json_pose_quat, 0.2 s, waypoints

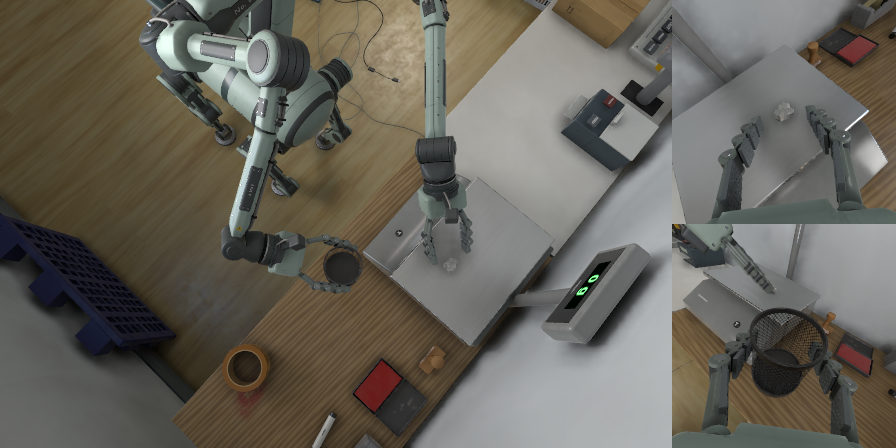R 662 -307 155, 77 48 -42, 53 -85 0, 76. L 804 -128 145, 63 -34 -70, -47 -88 0, 66. Camera 716 -399 1082, -14 16 -98, 74 67 0
{"right": {"position": [0.662, -0.307, 0.155], "rotation": [0.149, -0.811, -0.230, -0.516], "gripper": 0.076}, "left": {"position": [0.804, -0.128, 0.145], "rotation": [0.095, 0.893, -0.225, 0.377], "gripper": 0.066}}

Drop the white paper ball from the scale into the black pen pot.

{"right": {"rotation": [0.150, -0.811, -0.230, -0.517], "gripper": 0.040}, "left": {"position": [0.814, -0.133, 0.134], "gripper": 0.028}}
